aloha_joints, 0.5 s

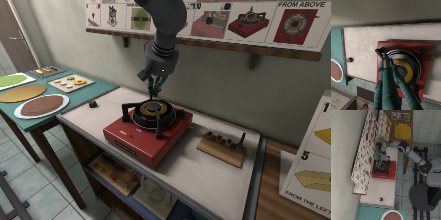R joints -32 61 59 67 17 67 -111, 684 -24 156, 26 40 -88, 71 -69 -11, 14. Torso joints 830. Base. Camera 250 -372 434, 69 46 -56, 56 -83 0
[-0.559, 1.061, 1.029, 1.175, 0.289, 1.165, -1.943, 0.11, 0.830, 0.000, 0.000, 0.000]

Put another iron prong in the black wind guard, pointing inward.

[-0.683, 1.160, 1.010, 1.249, 0.332, 0.997, -1.927, 0.00, 0.830, 0.000, 0.000, -0.001]
